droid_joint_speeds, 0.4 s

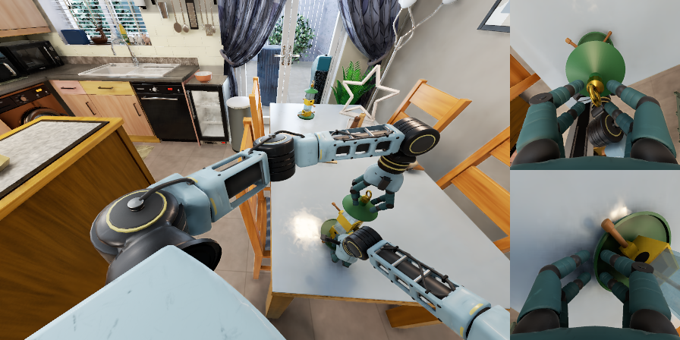R joints 73 1 -114 64 70 -49 50, 516 46 21, 26 13 -96, 86 42 29, 13, tips 19 -14 131, 19 15 131, -19 15 131, -19 -14 131. L joints 81 11 -71 57 77 -102 150, 564 73 263, -8 -2 -100, 28 -96 0, 30, tips 19 23 131, 19 -23 131, -19 -23 131, -19 23 131. Torso joints 753. Base. Head 49 43. Camera 107 62 688, 48 55 -69, 75 -66 0

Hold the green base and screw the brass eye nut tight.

[0.00, 0.00, 0.00, 0.00, 0.00, 0.00, 0.00, 0.90, 0.000, 0.000, 0.000, 0.000, 0.000, 0.000, 0.000, -0.002, 0.001, 0.000, 0.000, 0.000, 0.02, 0.01, -0.04, 0.00, 0.04, 0.02, 0.10, 0.73, 0.000, 0.000, 0.000, 0.000, 0.000, 0.000, 0.000, 0.000, 0.000, 0.000, 0.000, 0.000, -0.001, 0.000, 0.000, 0.000, 0.00, 0.00]
